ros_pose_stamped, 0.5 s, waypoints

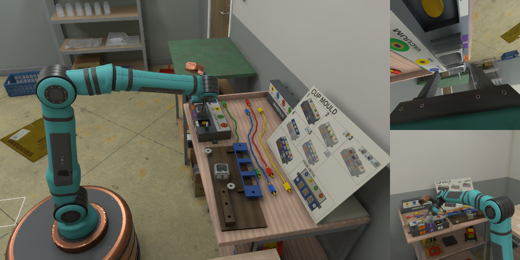R 616 411 964, -18 66 -73, -97 -26 0, 72. Camera 706 -725 1671, -8 79 -61, 99 10 0
pose: {position: {x: 0.6156, y: 0.4108, z: 0.9642}, orientation: {x: -0.738, y: 0.568, z: 0.291, w: 0.221}}
gripper: {position: 0.0724}

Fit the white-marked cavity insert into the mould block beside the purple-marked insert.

pose: {position: {x: 0.6759, y: 0.2043, z: 0.9687}, orientation: {x: -0.718, y: 0.595, z: 0.279, w: 0.230}}
